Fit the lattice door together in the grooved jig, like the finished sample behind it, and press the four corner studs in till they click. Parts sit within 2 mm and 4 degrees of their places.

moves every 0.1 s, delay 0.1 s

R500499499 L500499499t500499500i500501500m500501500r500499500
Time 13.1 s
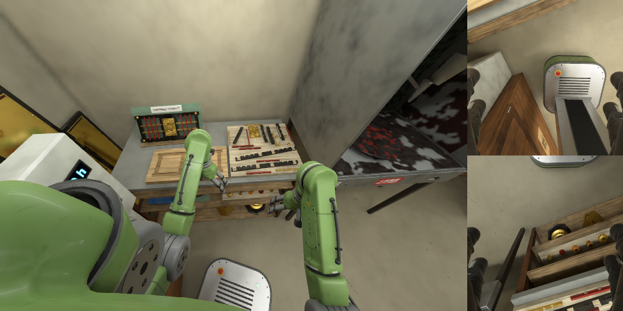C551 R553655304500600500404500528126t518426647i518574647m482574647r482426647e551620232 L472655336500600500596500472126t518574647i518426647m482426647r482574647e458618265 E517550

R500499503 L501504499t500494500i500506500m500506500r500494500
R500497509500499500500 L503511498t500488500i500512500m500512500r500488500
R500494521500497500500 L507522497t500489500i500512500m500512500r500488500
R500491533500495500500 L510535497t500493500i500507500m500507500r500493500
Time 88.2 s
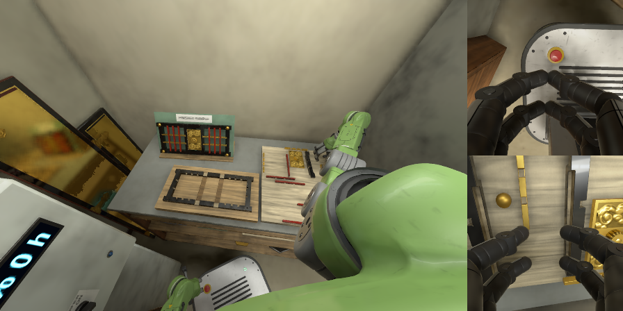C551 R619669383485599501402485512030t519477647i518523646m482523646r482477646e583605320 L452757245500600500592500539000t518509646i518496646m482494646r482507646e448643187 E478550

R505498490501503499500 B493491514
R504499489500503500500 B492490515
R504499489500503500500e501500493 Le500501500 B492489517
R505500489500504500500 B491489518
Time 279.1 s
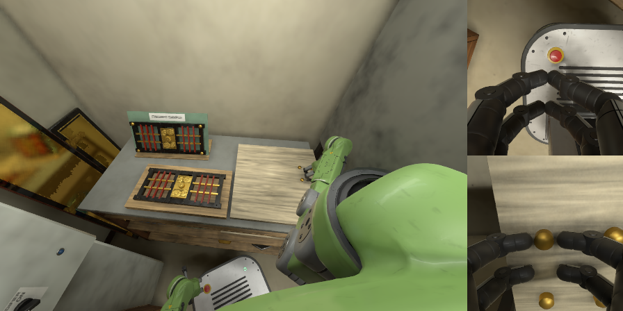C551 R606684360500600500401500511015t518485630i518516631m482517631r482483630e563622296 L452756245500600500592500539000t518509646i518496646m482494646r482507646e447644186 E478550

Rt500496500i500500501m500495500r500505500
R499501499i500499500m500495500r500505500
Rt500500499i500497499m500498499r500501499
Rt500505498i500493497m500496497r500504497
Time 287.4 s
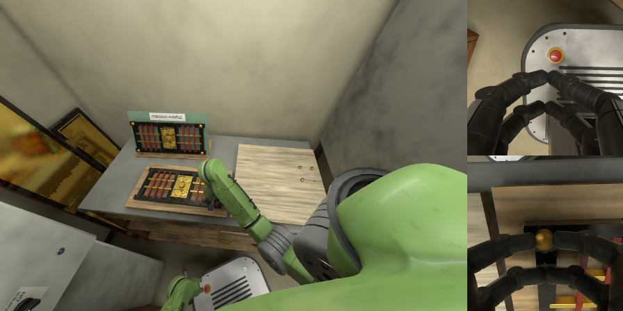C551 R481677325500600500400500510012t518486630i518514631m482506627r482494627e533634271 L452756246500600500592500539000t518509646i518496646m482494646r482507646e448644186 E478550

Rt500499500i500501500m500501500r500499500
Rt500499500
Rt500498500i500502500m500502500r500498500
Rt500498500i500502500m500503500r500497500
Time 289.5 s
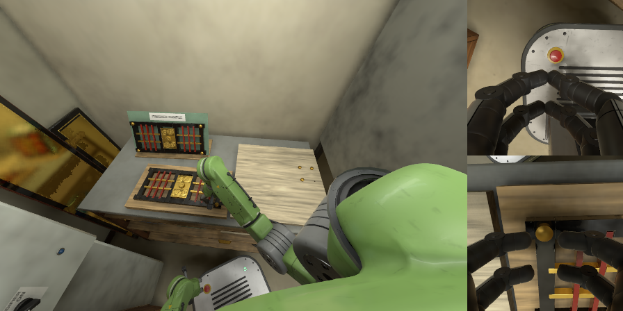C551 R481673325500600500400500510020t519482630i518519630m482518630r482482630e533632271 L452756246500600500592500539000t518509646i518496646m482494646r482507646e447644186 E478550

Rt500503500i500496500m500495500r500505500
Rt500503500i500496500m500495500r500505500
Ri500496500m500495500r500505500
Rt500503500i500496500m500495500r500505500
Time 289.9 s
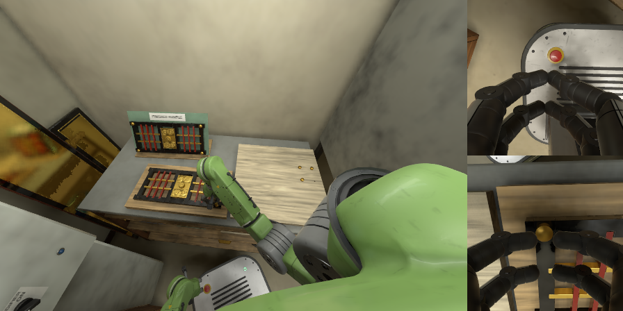C551 R481673325500600500400500510012t519486630i518514630m482513630r482487630e532632271 L452756246500600500592500539000t518509646i518496646m482494646r482507646e447644186 E478550

Rt500503500i500496500m500495500r500505500
Rt500504500i500496500m500495500r500505500
Rt500504500i500496500m500495500r500505500
Rt500504500i500495500
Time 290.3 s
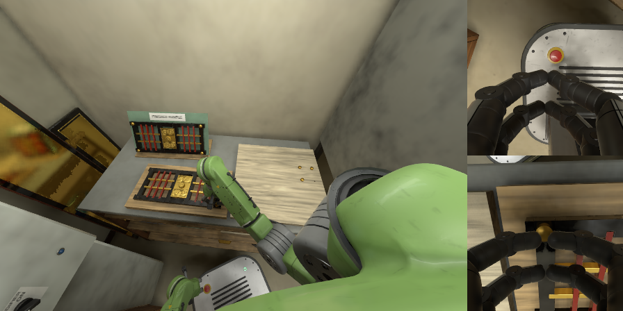C551 R481673325500600500400500510004t519490630i518510630m482508630r482493630e533632271 L452756246500600500592500539000t518509646i518496646m482494646r482507646e447644186 E478550

Rt500504500i500495500
R501500500t500501499i500498499m500496498r500504498
R501502500t500502498i500496497m500493496r500507496
R500504500i500497498m500494497r500506497
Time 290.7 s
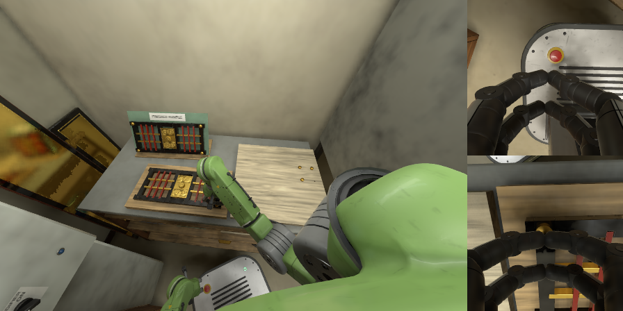C551 R481673325500600500400500510000t519493631i518507631m482506631r482494631e533632271 L452756246500600500592500539000t518509646i518496646m482494646r482507646e447644186 E478550

R500505500t500502499
R501506500
R501506500m500496498r500504498
R501508500t500504498i500494497m500491495r500508495
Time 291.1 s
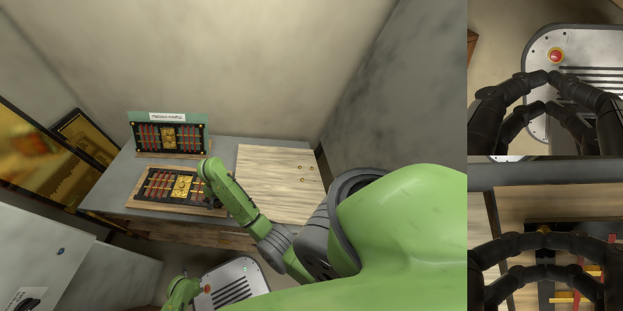C551 R481675325500600500400500510000t519494629i518506630m482506631r482494631e533633271 L452756246500600500592500539000t518509646i518496646m482494646r482507646e447644186 E478550

R501509500t500510495i500485491m500482488r500518488
R501511499t500515491i500478484m500475480r500525480
R501511499t500515491i500477484m500475479r500526479
R501512499
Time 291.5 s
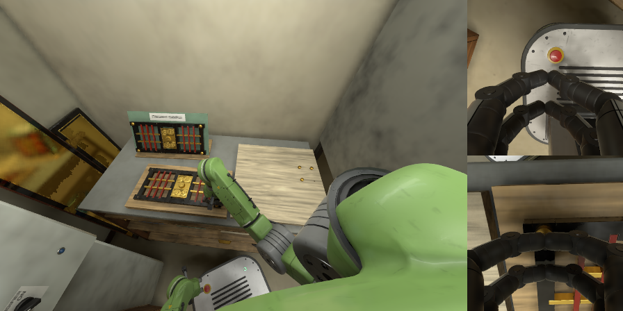C551 R481676325499600500400499510000t519494628i518506628m482505631r482495631e532633272 L452756246500600500592500539000t518509646i518496646m482494646r482507646e447645187 E478550

hold
Rm500475480
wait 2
R501506499
R501500499
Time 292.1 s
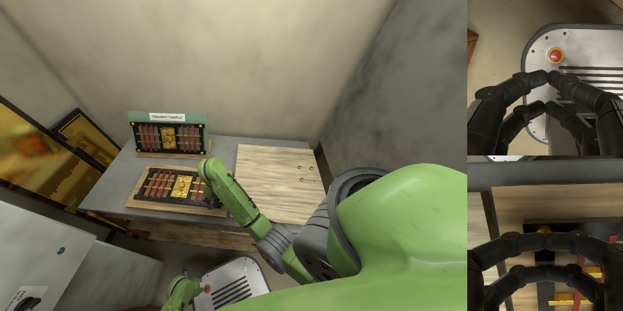C551 R480676325499600500400499510000t519494628i518506628m482505630r482495630e532633272 L452756246500600500592500539000t518509646i518496646m482494646r482507646e447644187 E478550

R501495499
R502490500r500524480
R505489502t499510493i500483488m500481486r500518486
R511492505t500503498i500493496m500493495r500507495
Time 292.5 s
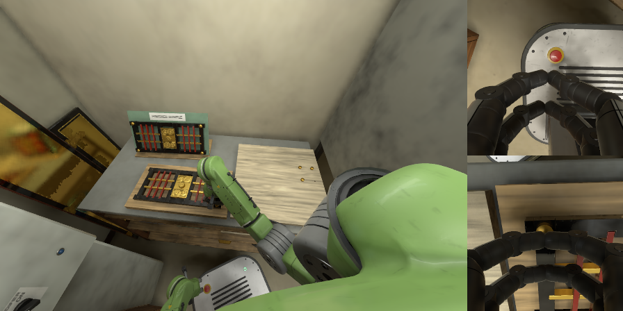C551 R482673325500600500400500510000t519495630i518506630m482505630r482495630e533631271 L452756246500600500592500539000t518509646i518496646m482494646r482507646e447644186 E478550

R523495512t500492501i500507500m500508500r500492500
R534495519t500497501i500503500m500504500r500496500
R542496524t500493501i500508501m500508500r500492501
R546497526t500498501i500503501m500503501r500497501
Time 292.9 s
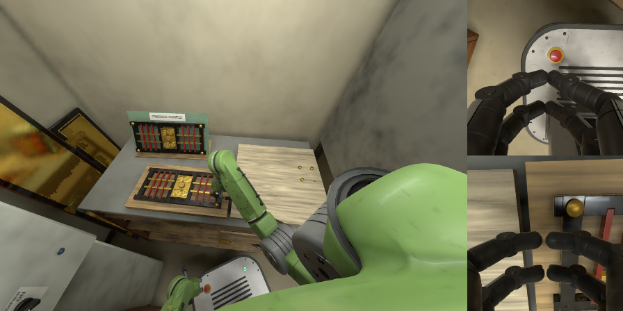C551 R492671331499600500400499510003t519490631i518509630m482509630r482491630e535630271 L452756246500600500592500539000t518509646i518496646m482494646r482507646e447644186 E478550

R548499525t500493500i500508500m500508500r500492500
R550499522t500491500i500509500m500509500r500491500
R552500519e507493500 Le500501500
R553500516
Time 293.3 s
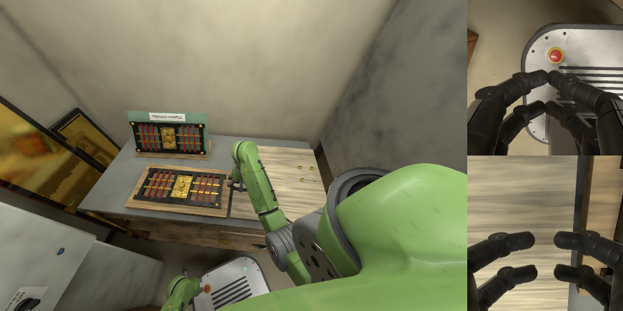C551 R512670341499600500400499510020t519482631i518517630m482518631r482483631e537629271 L452756246500600500592500539000t518509646i518496646m482494646r482507646e447644186 E478550

R553500512
R554500509i500501500
R555500507
R555500507
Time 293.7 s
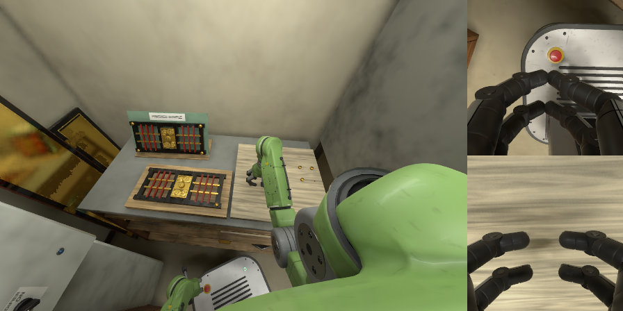C551 R536670346499600500400499510026t519479631i518521631m482521631r482479631e541626272 L452755246500600500592500539000t518509646i518496646m482494646r482507646e447644186 E478550

R554500509
R553499512
R553499514
R553500516
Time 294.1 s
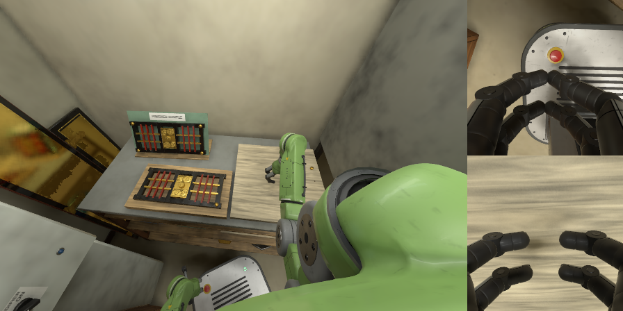C551 R558670351499600500400499510026t519479631i518521631m482521631r482479631e544625278 L452755246500600500592500539000t518509646i518496646m482494646r482507646e447644186 E478550

R553500517
R552499517e518492525
R550499516e519492524
R545499515e519493522
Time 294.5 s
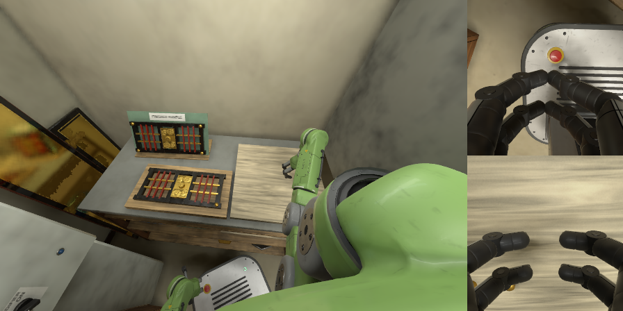C551 R577671357499600499400499510026t519479631i518521631m482521631r482479631e550623286 L452756246500600500592500539000t518509646i518496646m482494646r482507646e447645186 E478550

R534499511e515495517
R523498507
R511499504
hold
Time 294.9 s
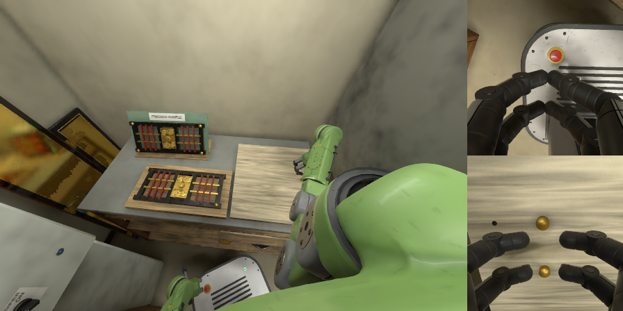C551 R590671361499600500400499510026t519479631i518521631m482521631r482479631e557620294 L452756245500600500592500539000t518509646i518496646m482494646r482507646e447644186 E478550

hold
hold
hold
hold
R499499499
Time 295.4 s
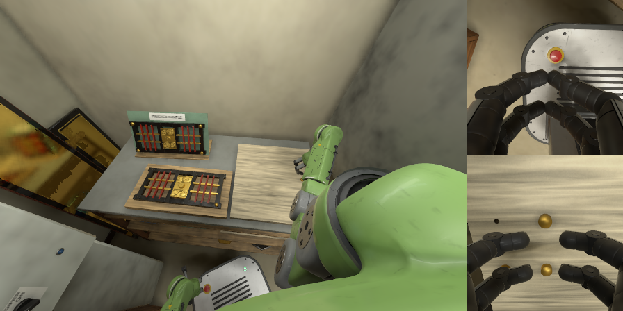C551 R590670362500600500400500510026t519479631i518521631m482521631r482479631e557620294 L452756245500600500592500539000t518509646i518496646m482494646r482507646e447644186 E478550

hold
hold
R499499499
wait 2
R500505499
R500511499500501500500
R499517499
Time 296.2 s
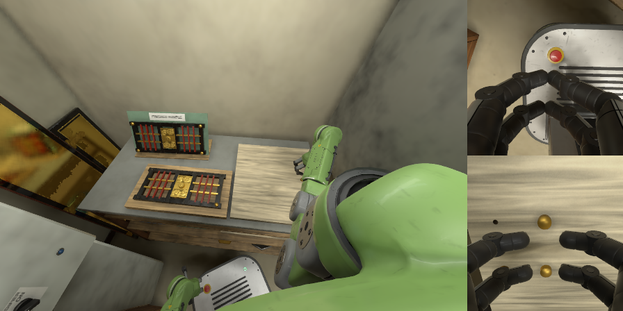C551 R590672362500600500400500510026t519479631i518521631m482521631r482479631e556621293 L452756245500600500592500539000t518509646i518496646m482494646r482507646e447644186 E478550

R500520499
R499521499
R500518499
R500513499
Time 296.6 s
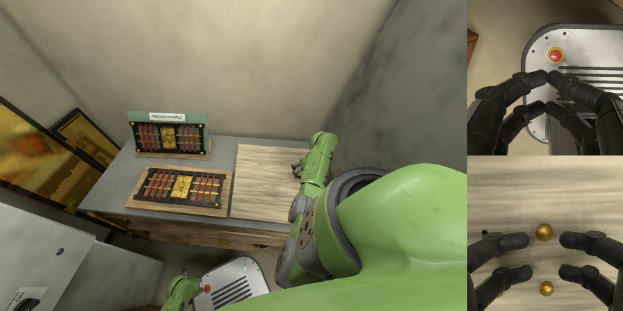C551 R590681361500600499401500511026t519479631i518521631m482521631r482479631e556625293 L452756245500600500592500539000t518509646i518496646m482494646r482507646e447644186 E478550

R500509500t500504500i500497500m500497500r500503500
R499505499t500506500i500495500m500495500r500505500
R499502499i500495500r500505500
Rt500504500i500495500m500495500r500505500
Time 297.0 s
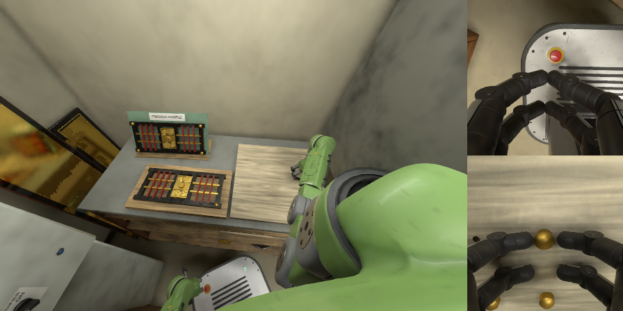C551 R590684361500600500401500511017t519484631i518517631m482517631r482483631e556626293 L452756245500600500592500539000t518509646i518496646m482494646r482507646e447644186 E478550

Ri500495500m500495500r500505500
Rt500497500i500500499m500495500r500505500
Rt500499498i500497498m500498498r500502498
Rt500502498i500494497m500496497r500504497
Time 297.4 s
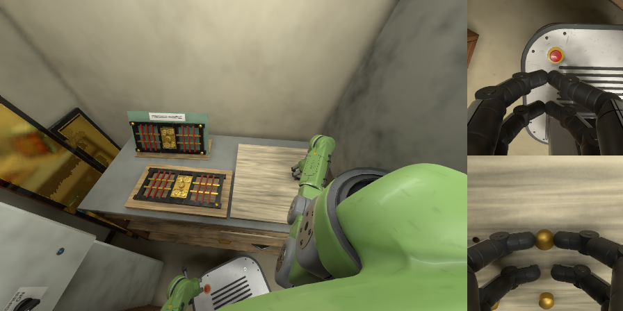C551 R590684361500600500401500511016t519483630i518515630m482512630r482488630e556626293 L452756246500600500592500539000t518509646i518496646m482494646r482507646e447644186 E478550

Rt500505497i500492496m500495496r500505496
hold
R500496500t500506498i500492497m500495498r500505498
R500492500
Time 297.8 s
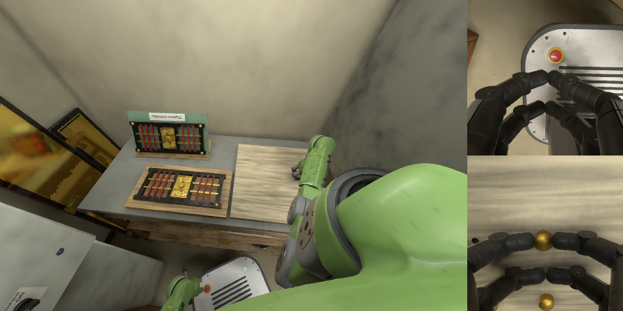C551 R590684361500600500401500511013t519484629i518513629m482508627r482492627e556626292 L452756245500600500592500539000t518509646i518496646m482494646r482507646e447644186 E478550

R500486500
R500482499i500491496m500498500r500502500
R500479499
R499477499
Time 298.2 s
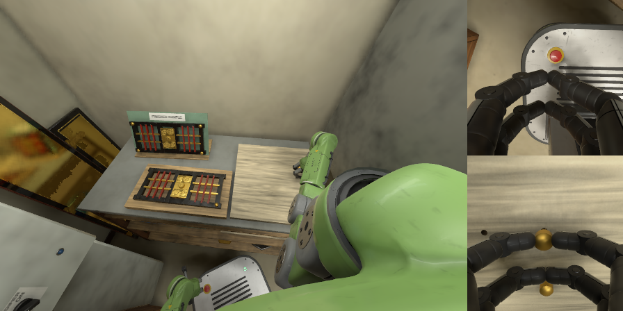C551 R590677361500600500401500511013t519485630i518513630m482507627r482493627e556624293 L452756245500600500592500539000t518509646i518496646m482494646r482507646e447644186 E478550

R493478500
R485481500
R471487500
R459491501
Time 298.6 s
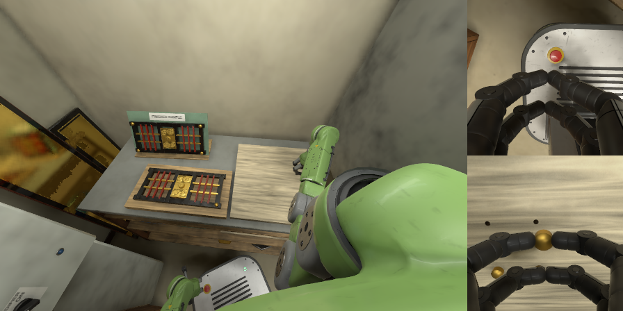C551 R584670362500600500401500511013t519485630i518513630m482507627r482493628e554621292 L452756245500600500592500539000t518509646i518496646m482494646r482507646e447644186 E478550

R450495501
R447496501500500500500
R446498500
R446499501e484501494
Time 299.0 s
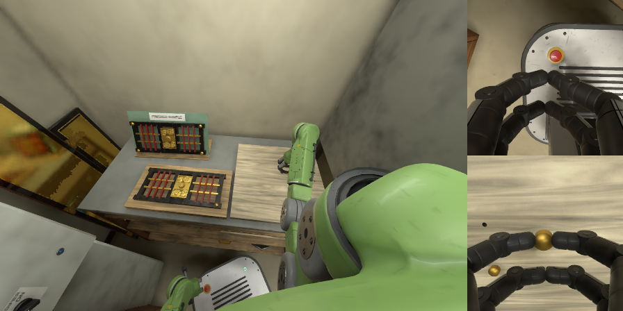C551 R563668362501600500401501511013t519485630i518513630m482507627r482493628e547623289 L452756245500600500592500539000t518509646i518496646m482494646r482507646e447644186 E478550

R445500501e485500497
R445499501e486501500
R445500501e486502501
R446500501
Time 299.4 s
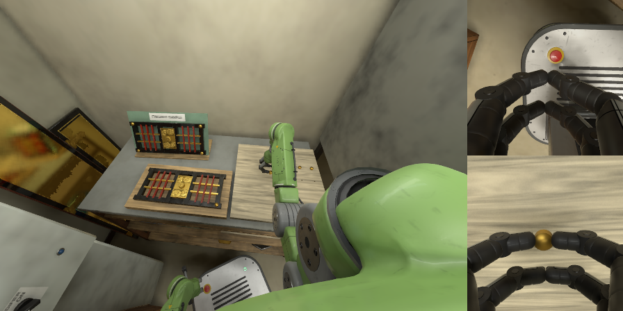C551 R540668363501600500401501511013t519485630i518513630m482507628r482493628e541623288 L452756245500600500592500539000t518509646i518496646m482494646r482507646e447644186 E478550

R446500501
R446499501
R446499501
R446499501
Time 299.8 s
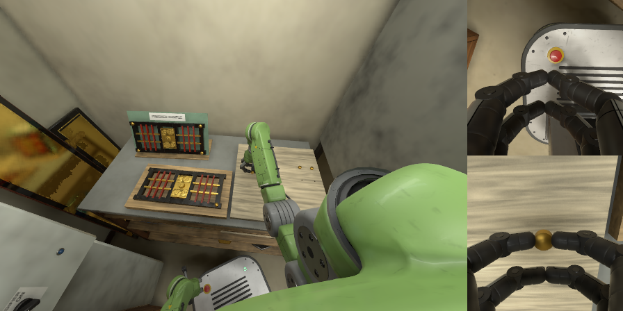C551 R517668363501600500401501511013t519485630i518513630m482507627r482493628e534624290 L452756245500600500592500539000t518509646i518496646m482494646r482507646e447644186 E478550

R446500501
R446501501
R449503501
R454505501
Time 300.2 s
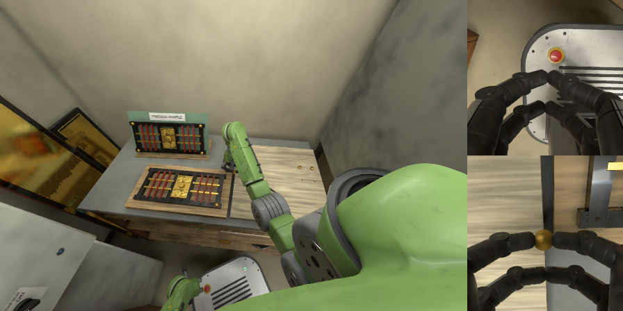C551 R498669363501600500401501511013t519485630i518513630m482507628r482493628e528624294 L452756245500600500592500539000t518509646i518496646m482494646r482507646e447644186 E478550

R466506501
R478505500
R490502500
hold
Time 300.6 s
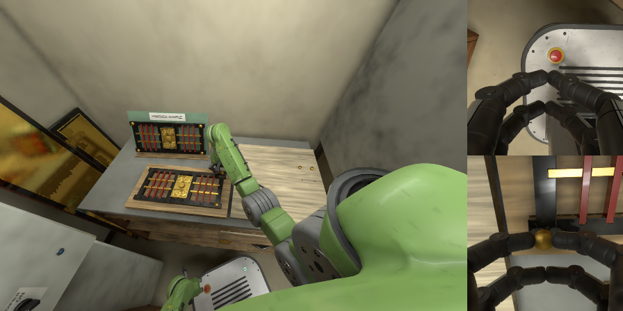C551 R485671363501600500401501511013t519485630i518513630m482507628r482493628e522625298 L452756245500600500592500539000t518509646i518496646m482494646r482507646e448644186 E478550

hold
hold
hold
hold
R501499499
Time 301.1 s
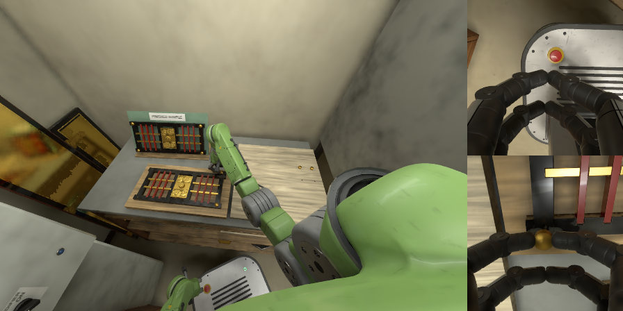C551 R485671364500600500401500511013t519485630i518513630m482507628r482493628e521625298 L452756245500600500592500539000t518509646i518496646m482494646r482507646e447644186 E478550

R502499499
hold
hold
hold
R500503499
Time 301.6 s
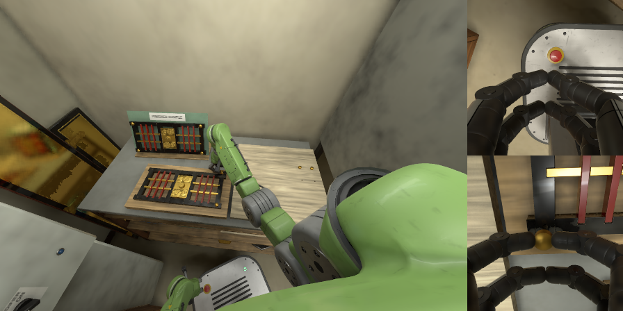C551 R485671364500600500401500511013t519485630i518513630m482507628r482493628e521625298 L452756245500600500592500539000t518509646i518496646m482494646r482507646e447644186 E478550

R500507499
R500507499
R500505500
R500503501
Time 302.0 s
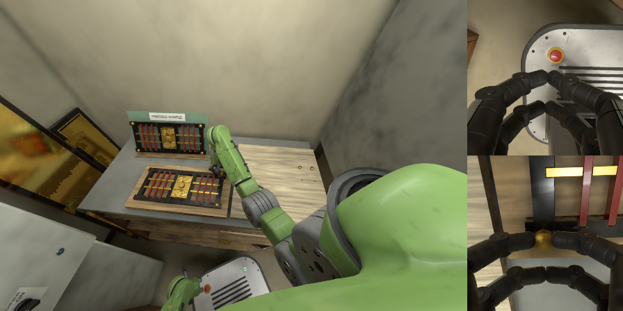C551 R485674364500600500401500511013t519485630i518513630m482507628r482493628e521626298 L452756245500600500592500539000t518509646i518496646m482494646r482507646e447644186 E478550

R501502502
R500500500
R498500497
R499500496
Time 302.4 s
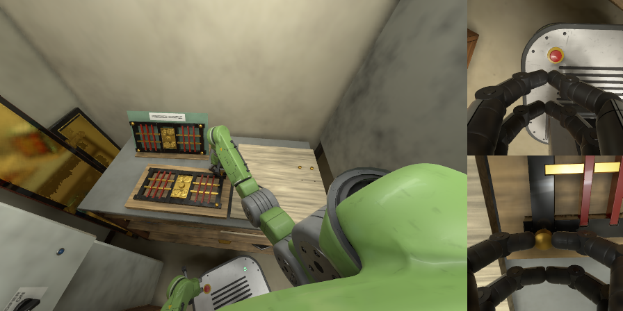C551 R485674364500600500401500511013t519485630i518513630m482507628r482493628e521626298 L452756245500600500592500539000t518509646i518496646m482494646r482507646e447644186 E478550

R502500496
R504500498
R504500500
R501499502
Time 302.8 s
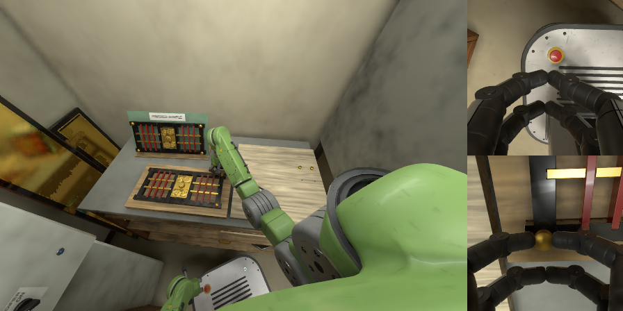C551 R485675364500600500401500511013t519485630i518513630m482507628r482493628e522627297 L452756245500600500592500539000t518509646i518496646m482494646r482507646e447644186 E478550

R499500502
R499501500
R500502498
hold
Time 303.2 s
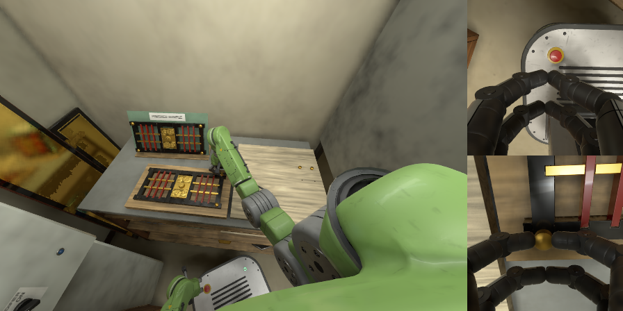C551 R485675364500600500401500511013t519485630i518513630m482507628r482493628e521627298 L452756245500600500592500539000t518509646i518496646m482494646r482507646e447644186 E478550

hold
hold
hold
R501502499
R501504499t500507497i500490496m500497499r500503499
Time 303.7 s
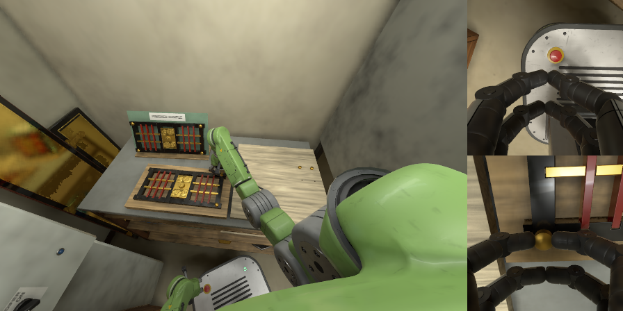C551 R485676364500600500401500511013t519485630i518513630m482507628r482493628e522627297 L452756245500600500592500539000t518509646i518496646m482494646r482507646e447644186 E478550

R501503500
R500501501
R499500500t500506497
R499500498i500491495m500498499r500502499
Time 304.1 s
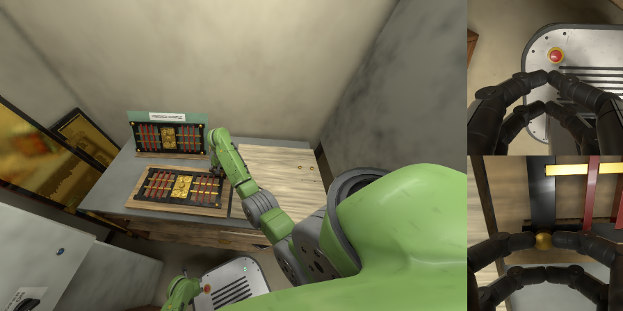C551 R485677364500600500401500511012t519485631i518513631m482506628r482494628e521627298 L452756245500600500592500539000t518509646i518496646m482494646r482507646e447644186 E478550

R500499497t500505497m500499499r500501499
R501500497i500492496
R502500498
R503500500
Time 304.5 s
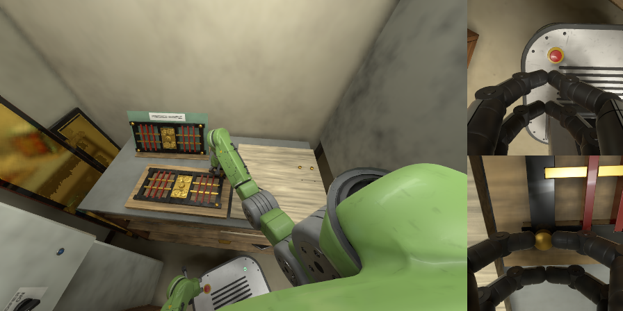C551 R485677364500600500401500511013t519485631i518513631m482507628r482493628e522628297 L452756245500600500592500539000t518509646i518496646m482494646r482507646e447644186 E478550

R502500500
R500501500t500504498i500494497
Rt500501499i500498499m500499500r500501500
Rt500499500i500501500m500501500r500499500
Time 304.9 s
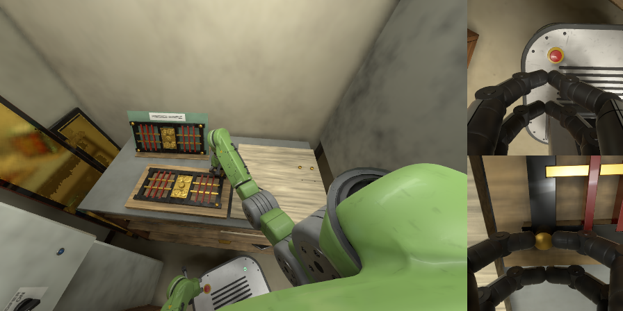C551 R485678364500600500401500511013t519485630i518514631m482507628r482493628e522628297 L452756245500600500592500539000t518509646i518496646m482494646r482507646e447644186 E478550

Rt500499500i500501500m500502500r500498500
Rt500498500i500502500m500502500r500498500
Rt500497500i500502500m500503500r500497500
Rt500494500i500506500m500508501r500492501
Rt500497500i500504500m500509502r500491502
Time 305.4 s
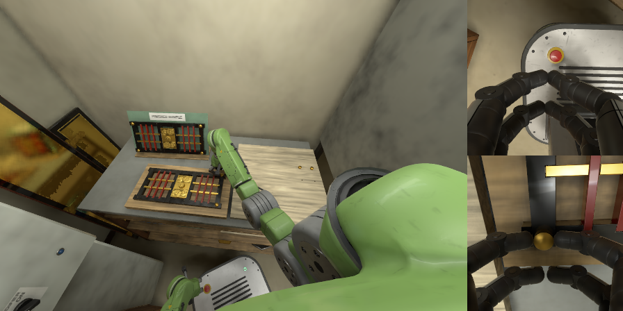C551 R485678364500600500401500511021t519481631i518517631m482511628r482489628e522628297 L452756245500600500592500539000t518509646i518496646m482494646r482507646e447644186 E478550

Rt500499500m500508502r500492502
Rt500502500
Rm500503501r500497501
R501497499
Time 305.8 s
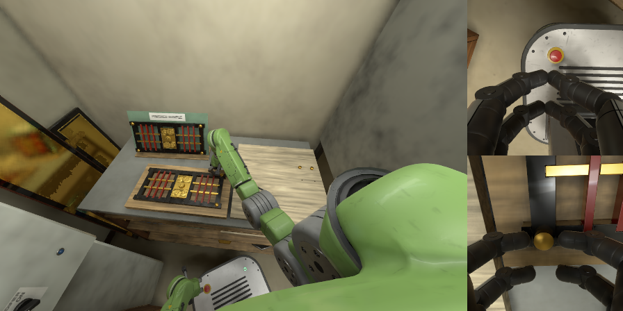C551 R485678364500600500401500511024t519480631i518520631m482518630r482482630e522628297 L452756245500600500592500539000t518509646i518496646m482494646r482507646e447644186 E478550

R501494499
R500490499
R500488499
R500491499
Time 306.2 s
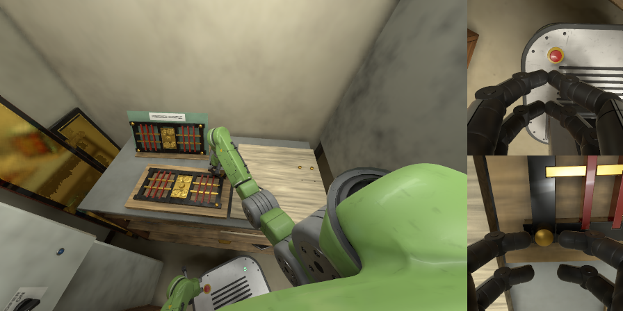C551 R485675364500600500401500511023t519481631i518520631m482519630r482481630e522627297 L452756245500600500592500539000t518509646i518496646m482494646r482507646e447644186 E478550

R501496499
hold
Rt499503500i500497499m500498500r500502500
Rt499505500i500494499m500495500r500505500
hold
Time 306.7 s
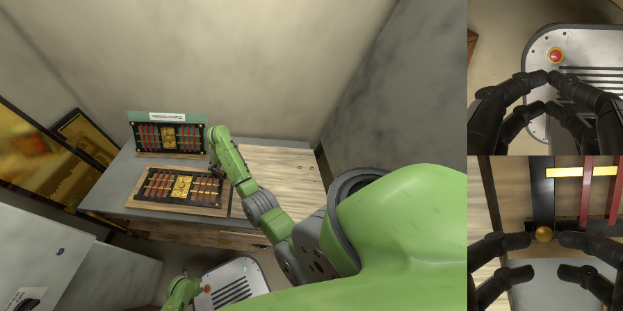C551 R485674364500600500401500511022t519481631i518519631m482519630r482481630e521626298 L452756245500600500592500539000t518509646i518496646m482494646r482507646e447644186 E478550

Rt500503500i500495500m500495500r500505500
Rt500503500i500495500m500495500r500505500
Rm500495500r500505500
Rt500503500i500495500m500495500r500505500
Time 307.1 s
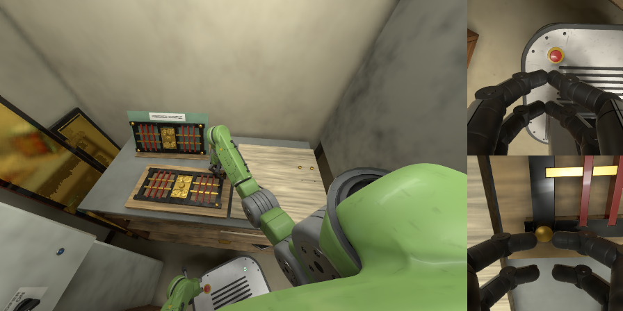C551 R485673364500600500401500511011t518486631i518513630m482513630r482487630e521626298 L452756245500600500592500539000t518509646i518496646m482494646r482507646e447644186 E478550

Rt500504500i500495500m500495500r500505500
Rt500504500i500495500m500495500r500505500
Rt500504500i500495500m500495500r500505500
Rt500504500
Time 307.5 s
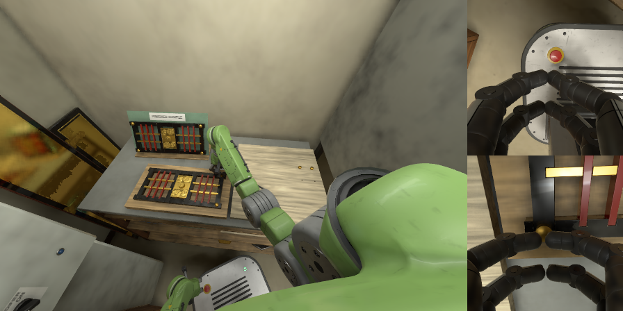C551 R485673364500600500401500511000t518491631i518507630m482507631r482493631e521626298 L452756245500600500592500539000t518509646i518496646m482494646r482507646e447644186 E478550

R500501499t500504500
R500504499t500504497i500494496m500493496r500507496
R501505499t500502498i500495497m500495497r500505497
R501505499
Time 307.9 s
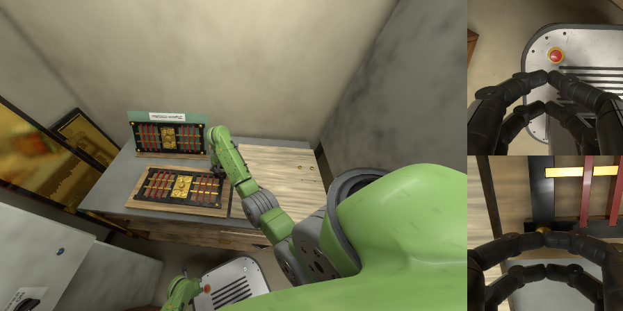C551 R485674364500600500401500511000t518493631i518506631m482506631r482494631e521627298 L452756245500600500592500539000t518509646i518496646m482494646r482507646e447644186 E478550

R501506499i500496498
R501508499t500507496i500487493m500487492r500513492
R501510499t500513492i500479486m500478484r500522484
R501511499t500516489i500476482m500475479r500525479
